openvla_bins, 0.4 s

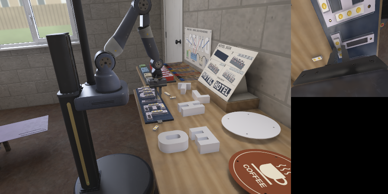R 85 -4 1294, 7 92 38, -99 12 -10, 15. Base. Camera 540, -7 -92 -38

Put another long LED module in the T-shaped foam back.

129 131 130 128 128 128 18 128 128 128
